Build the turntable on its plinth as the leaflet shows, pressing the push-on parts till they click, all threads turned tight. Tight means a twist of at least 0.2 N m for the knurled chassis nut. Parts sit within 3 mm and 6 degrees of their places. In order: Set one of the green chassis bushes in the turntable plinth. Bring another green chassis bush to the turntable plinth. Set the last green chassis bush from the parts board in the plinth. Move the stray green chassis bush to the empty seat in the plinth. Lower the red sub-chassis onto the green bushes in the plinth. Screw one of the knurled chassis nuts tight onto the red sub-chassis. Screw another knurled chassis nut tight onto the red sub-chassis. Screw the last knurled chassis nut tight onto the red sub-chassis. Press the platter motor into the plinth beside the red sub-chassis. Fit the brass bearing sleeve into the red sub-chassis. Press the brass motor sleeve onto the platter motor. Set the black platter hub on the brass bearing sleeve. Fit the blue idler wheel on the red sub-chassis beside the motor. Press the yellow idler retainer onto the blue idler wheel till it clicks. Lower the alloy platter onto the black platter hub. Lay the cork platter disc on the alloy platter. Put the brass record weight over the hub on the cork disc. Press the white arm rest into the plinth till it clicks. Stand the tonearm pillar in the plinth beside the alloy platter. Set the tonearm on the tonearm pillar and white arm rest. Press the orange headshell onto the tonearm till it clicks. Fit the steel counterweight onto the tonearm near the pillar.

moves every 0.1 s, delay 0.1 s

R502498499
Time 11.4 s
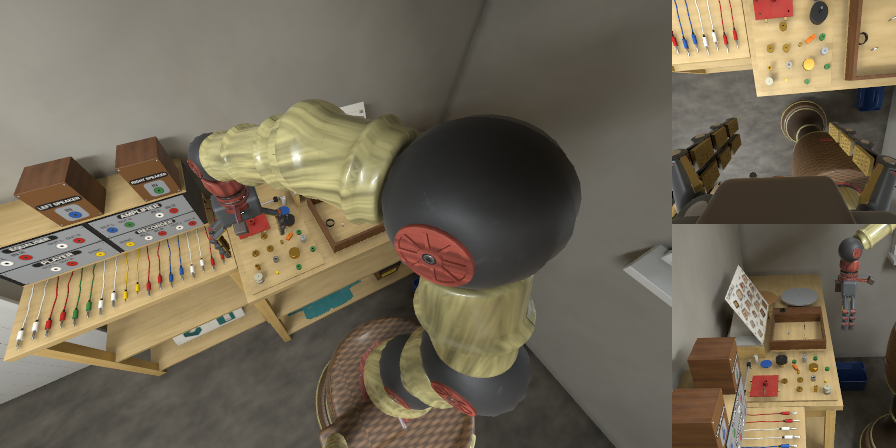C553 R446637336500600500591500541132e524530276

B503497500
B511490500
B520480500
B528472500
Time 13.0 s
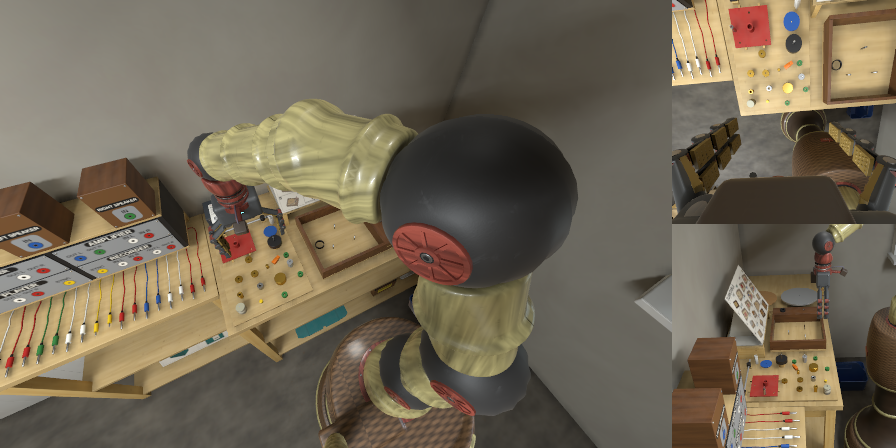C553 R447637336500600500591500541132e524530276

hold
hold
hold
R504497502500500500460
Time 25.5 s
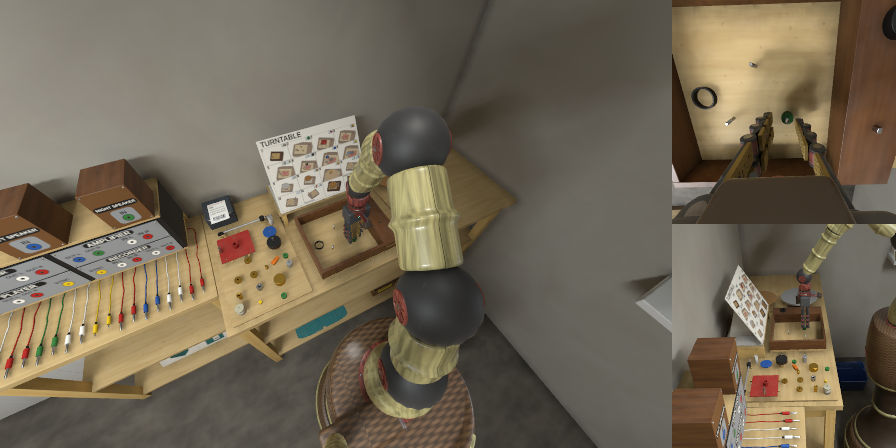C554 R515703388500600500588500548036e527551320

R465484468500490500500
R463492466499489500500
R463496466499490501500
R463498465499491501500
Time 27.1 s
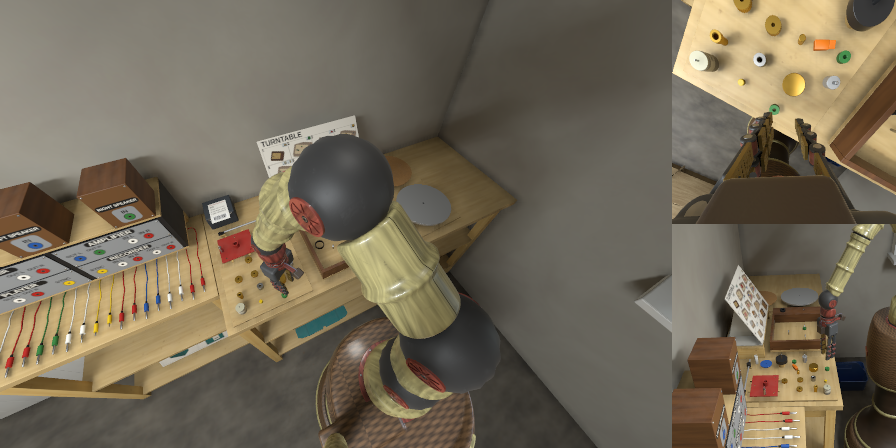C553 R455702332501600500549499587036e500548296

R497516496500500501500
R500509499
R501504499
R502502500
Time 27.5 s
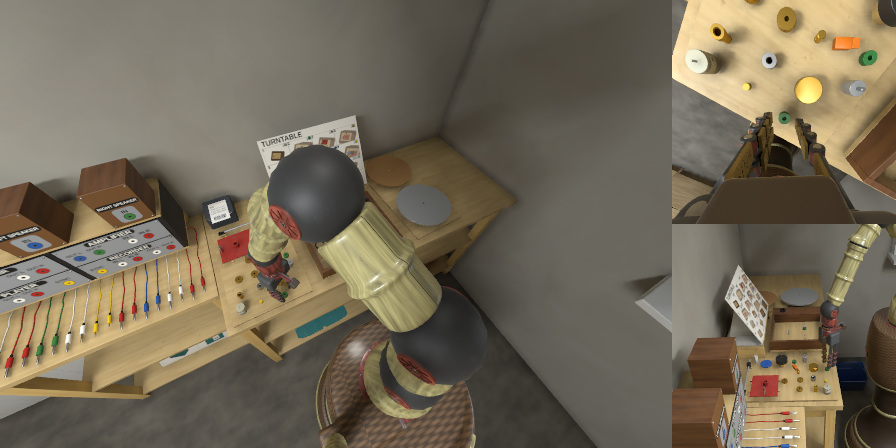C553 R453709330500600500548500587036e496551297

hold
hold
R501499499
hold
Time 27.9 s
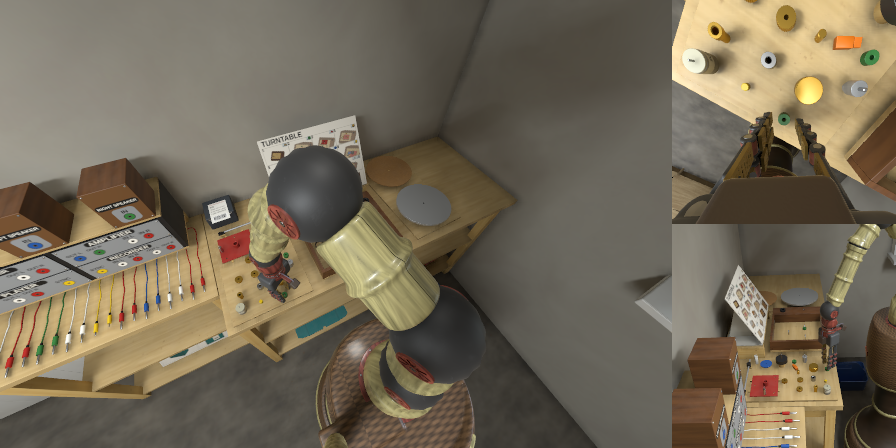C553 R453710330500600500548500587036e496551297

hold
hold
hold
R502498500
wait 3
R501505500
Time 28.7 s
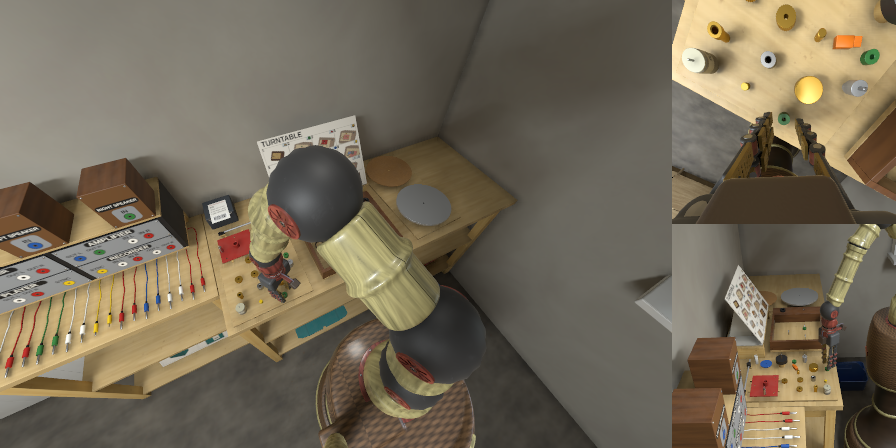C553 R453710331500600500549500587036e496551297

R500511501
R501511501
R501506501
R501502499
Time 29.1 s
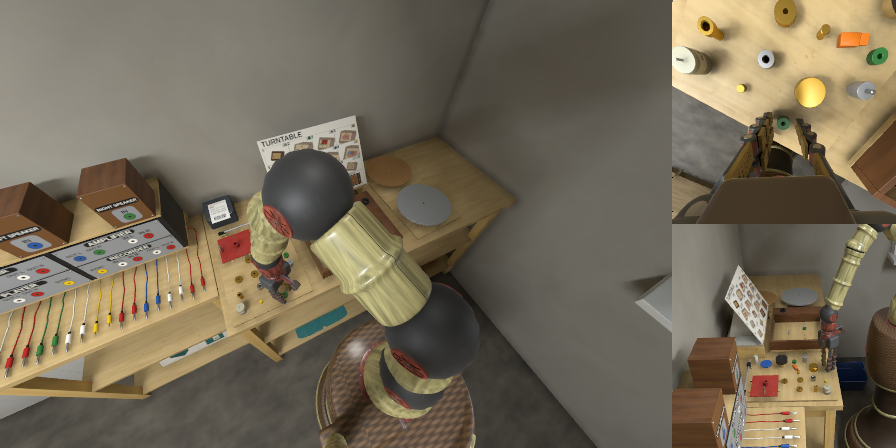C553 R453714331500600500549500587036e494554300

R501500499
hold
hold
hold
R501499499500499500464
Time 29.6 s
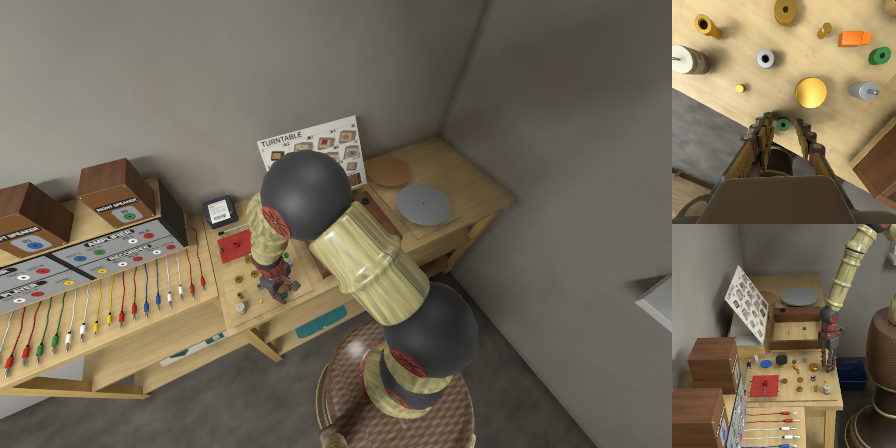C553 R453715331500600500549500587036e493554300

hold
hold
hold
hold
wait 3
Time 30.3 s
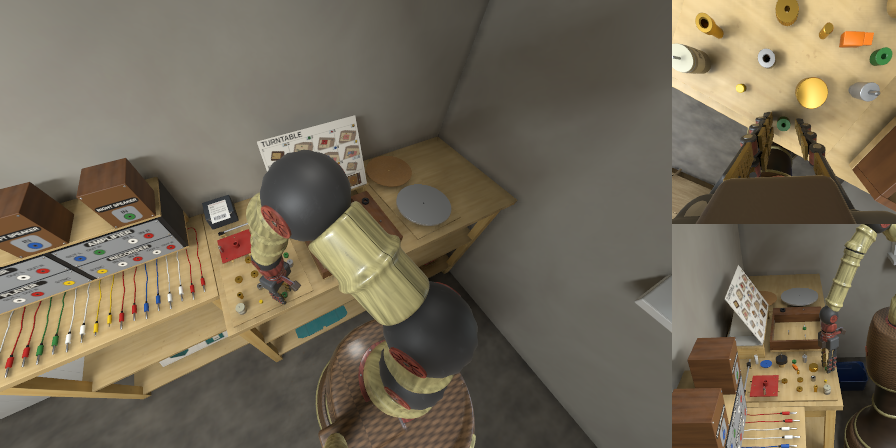C553 R453715331500600500548500588035e493554300

hold
hold
hold
hold
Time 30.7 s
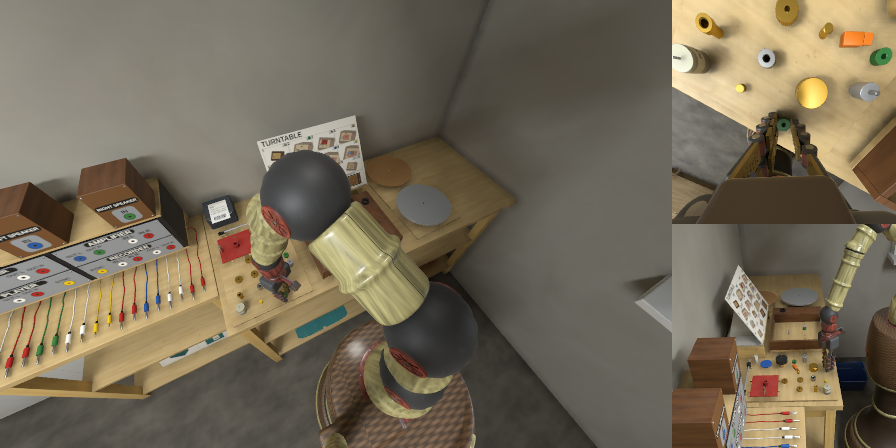C553 R453715331500600500548500588020e493554300

hold
hold
hold
hold
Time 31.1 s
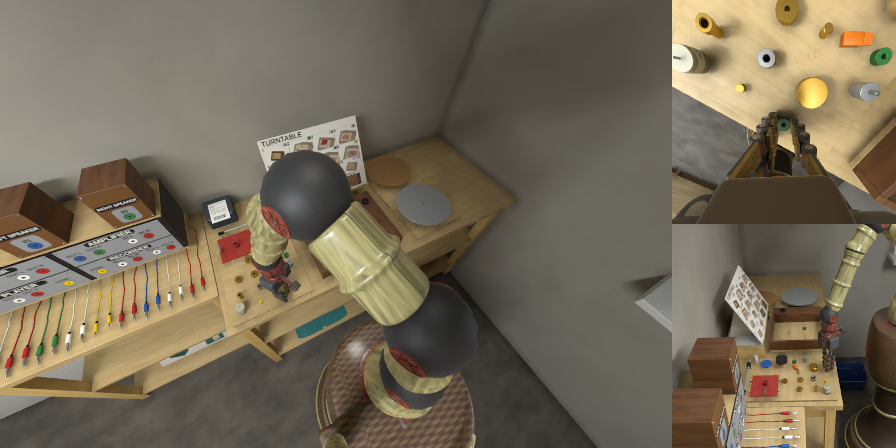C553 R453715331500600500548500588020e493554300

R503487502
R506476506
R516470515
R526470525
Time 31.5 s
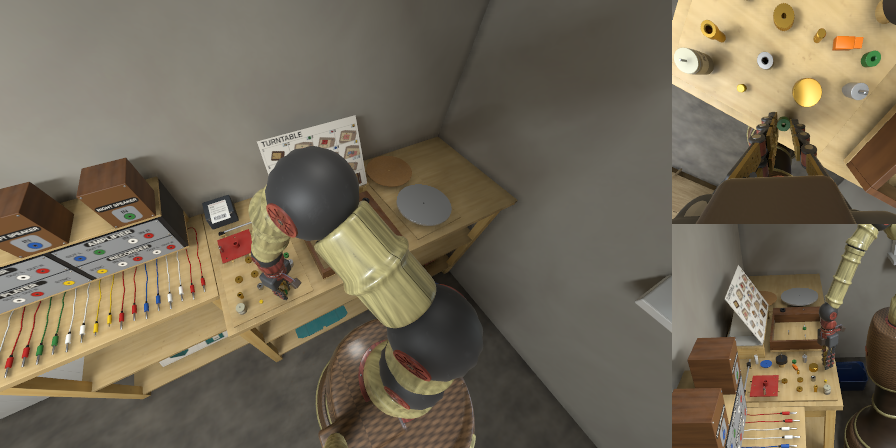C553 R455709333500600500548500588020e499550298

R532475534
R535481538
R536487539
R536488539
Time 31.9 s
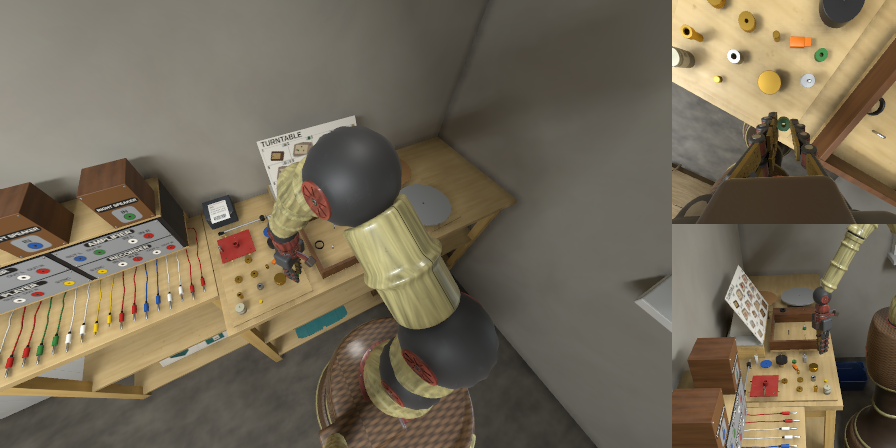C553 R468699348499600499548501588020e509546301

R536489539
R537489539
R537490538
R537492539
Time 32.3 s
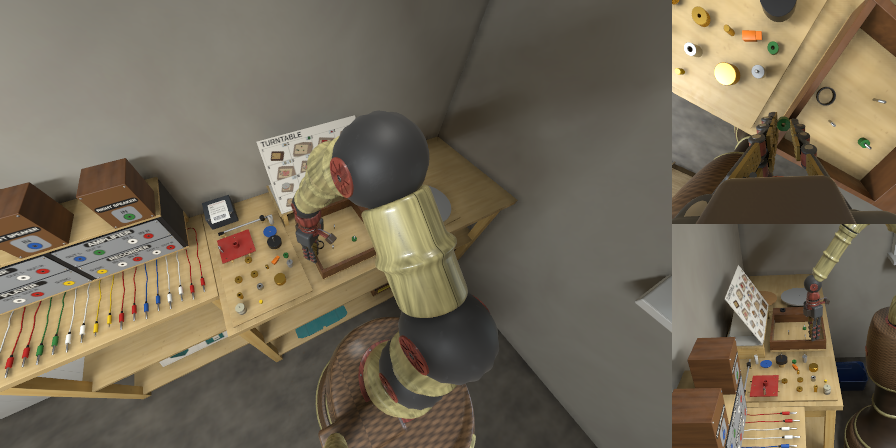C553 R483695365499600499548501588020e517546307

R534501536
R530509532
R519513520
R508514507
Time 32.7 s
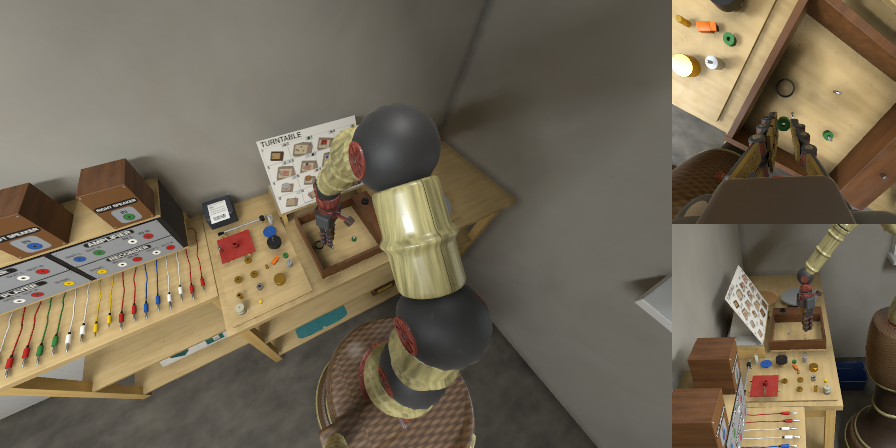C553 R496696379500600499548501588020e520549315

R502511500
R501506499
R501502499
R501501499
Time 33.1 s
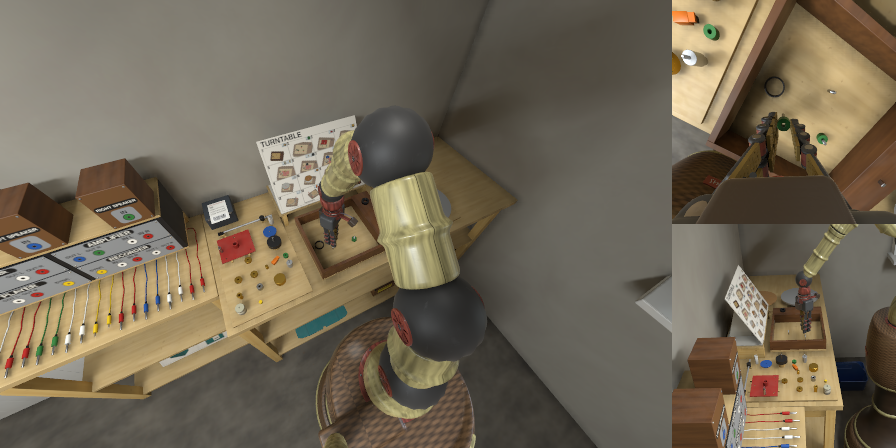C553 R497701380500600500548500588020e520551318

hold
hold
hold
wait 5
R501504499
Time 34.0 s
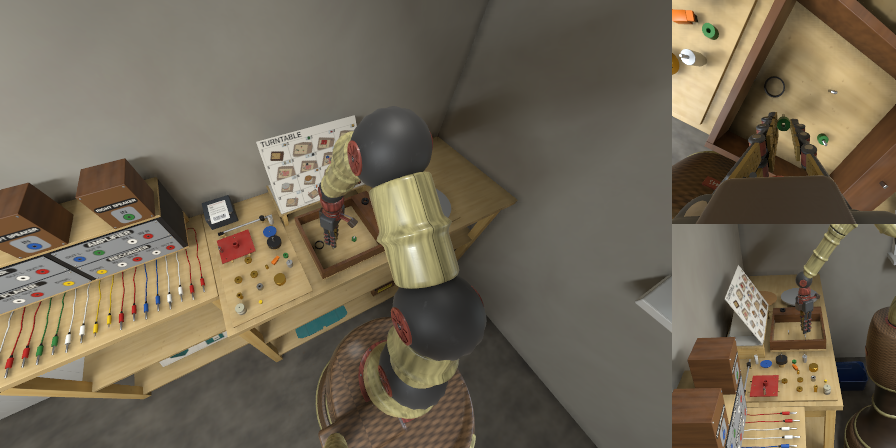C553 R497701380500600500548500588020e519551318

R501508498
R501508499
R501505499
R501504499
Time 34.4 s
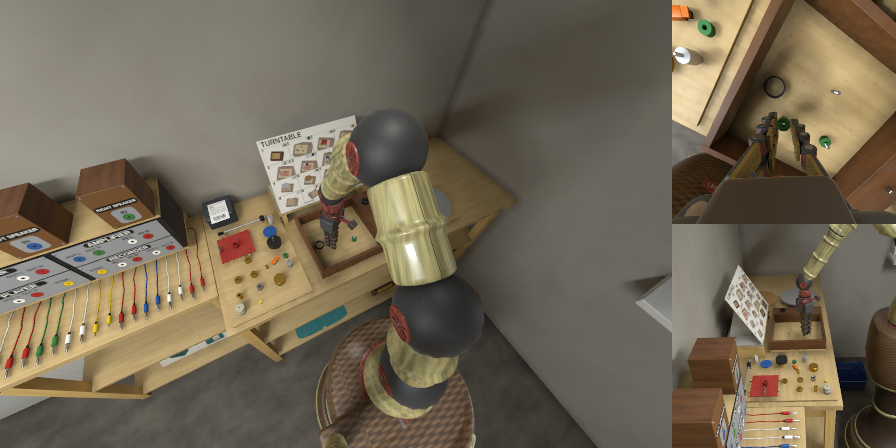C553 R497705380500600500548500588020e519553320

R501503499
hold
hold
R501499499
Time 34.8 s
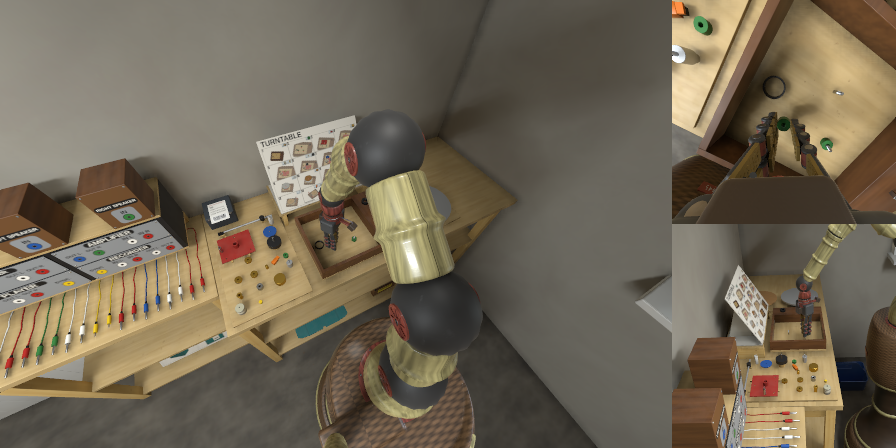C553 R497706380500600500548500588020e518554320

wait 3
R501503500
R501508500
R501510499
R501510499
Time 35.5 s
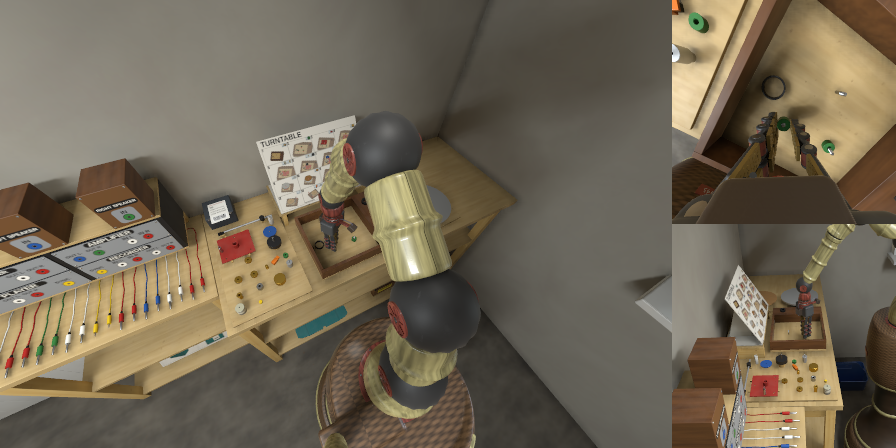C553 R497710380500600500548500588018e518556322

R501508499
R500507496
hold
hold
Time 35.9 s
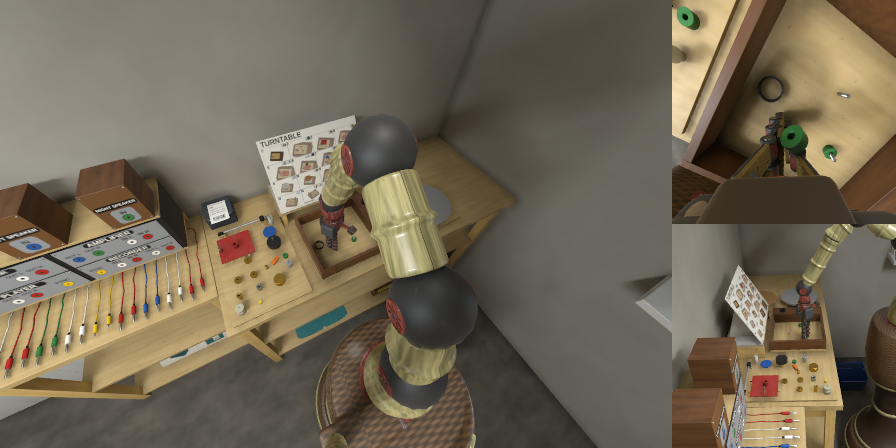C553 R497712380500600501548499588000e517557324

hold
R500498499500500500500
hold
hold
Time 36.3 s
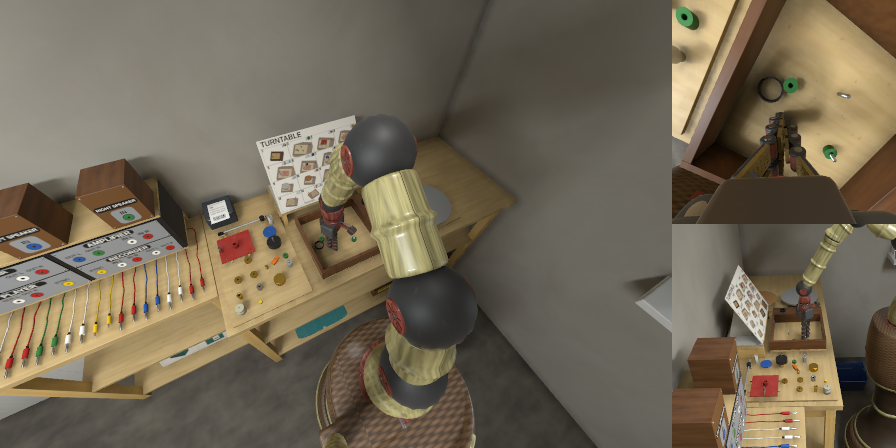C553 R497712381500600501548499588000e517557324

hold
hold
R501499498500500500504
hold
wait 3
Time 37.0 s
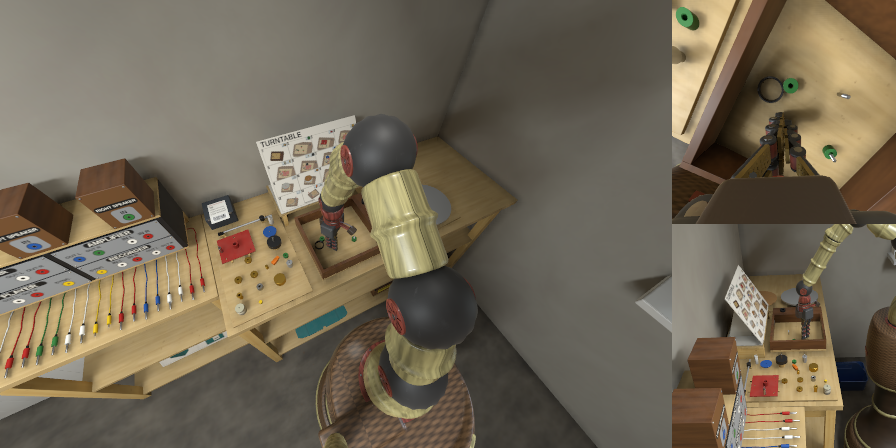C553 R497712380501600501548499588002e517557324

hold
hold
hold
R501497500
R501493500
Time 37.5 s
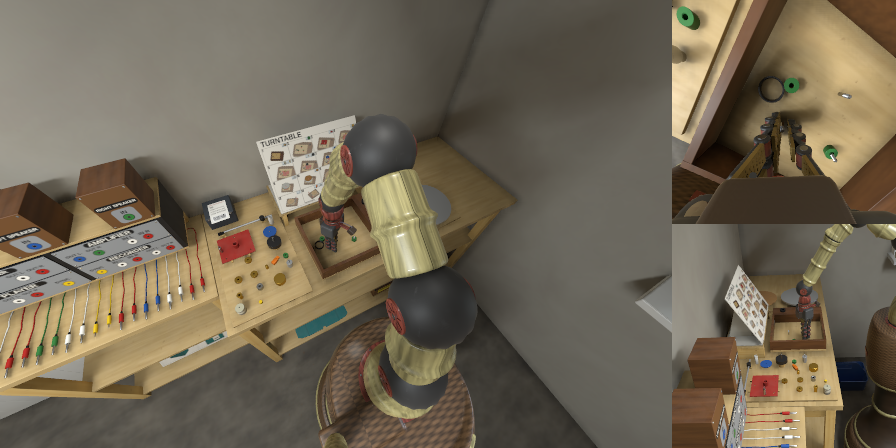C553 R497712381501600501548499588010e517557324

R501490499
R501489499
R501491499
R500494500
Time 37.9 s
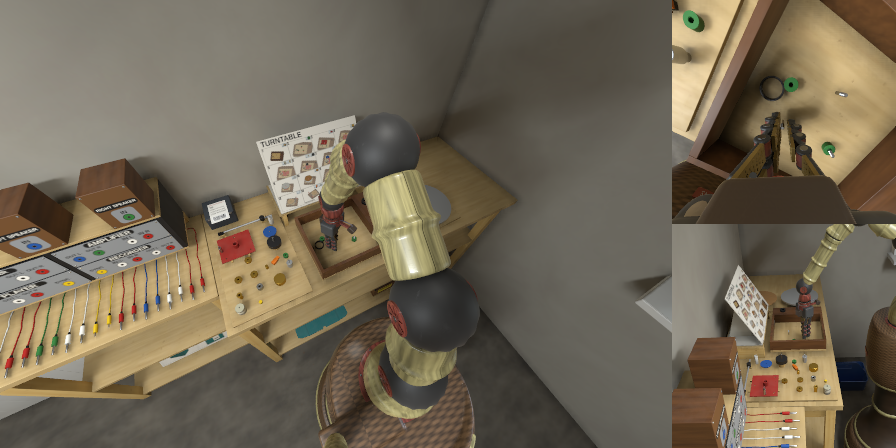C553 R497709381501600501548499588010e518555322

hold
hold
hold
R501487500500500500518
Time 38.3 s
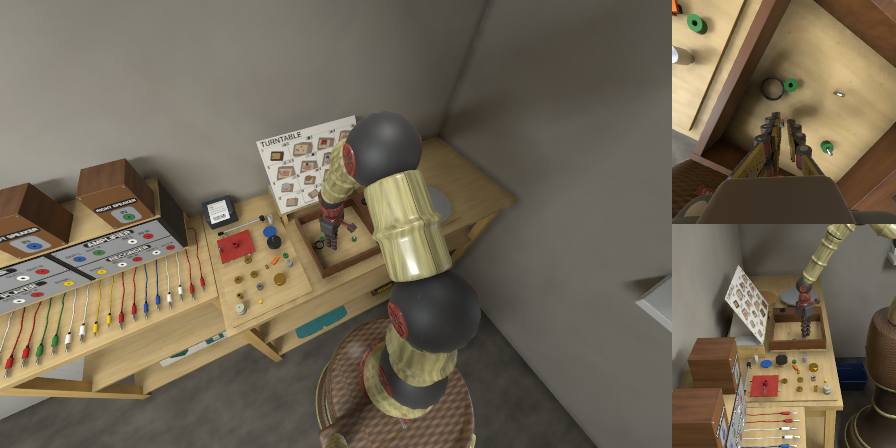C553 R497708381501600501548499588010e518555322

R499476499500499500500
R484472496500495500500
R467477493500490500500
R454485492499482500500
